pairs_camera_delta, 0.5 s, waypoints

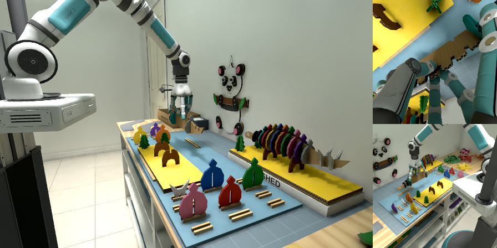R -21 -49 987, 2 97 23, 92 -11 38, 2, tips 0 -9 146, 95 -31 142, 6 7 146, -5 7 147, -95 -30 143. Base. Camera 371, -1 -97 -22

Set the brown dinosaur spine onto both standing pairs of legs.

position x=-49 y=+25 z=-111 rotation rx=-0.6 ry=-0.7 rz=+0.4 grip=+7 thumb thumb_x=+0 thumb_y=+22 thumb_z=-15 index index_x=-6 index_y=+2 index_z=+2 middle middle_x=-13 middle_y=-17 middle_z=-14 ring ring_x=+13 ring_y=-19 ring_z=-15 little little_x=-5 little_y=-1 little_z=-4
